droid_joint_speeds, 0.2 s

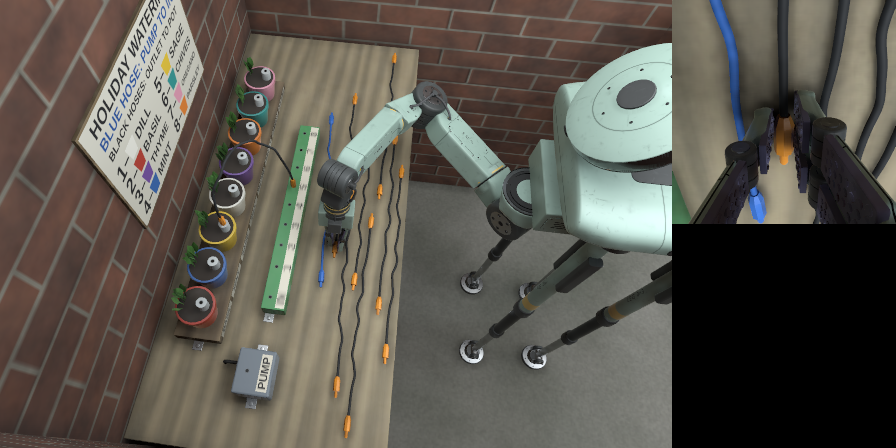R joints 47 105 -74 107 -67 93 153, 673 109 22, 0 15 -99, -100 -1 0, 14. Torso joints 490. Base. Camera 601 621 1131, 6 -45 -89, -99 -13 0

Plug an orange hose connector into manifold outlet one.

[-0.06, 0.05, 0.02, -0.07, 0.02, 0.11, -0.20, 1.00, 0.000, 0.000, 0.000, 0.00]
